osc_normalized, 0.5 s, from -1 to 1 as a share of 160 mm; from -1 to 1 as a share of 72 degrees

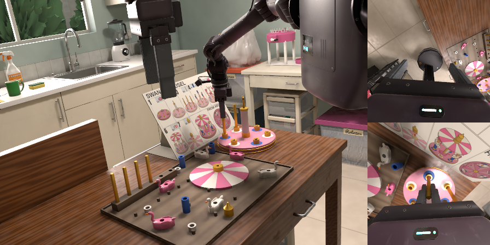R 236 -722 131, 0 0 -100, -18 -98 0, 11. L 444 159 478, 0 0 -100, 21 -98 0, 110. Base. Camera 423 702 586, -1 -95 -31, -99 6 -13

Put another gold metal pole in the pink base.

[-0.001, -0.003, -0.077, 0.000, 0.000, 0.000, 1.00, 0.000, 0.000, 0.000, 0.000, 0.000, 0.000, -1.00, 0.000, 0.000, 0.000]
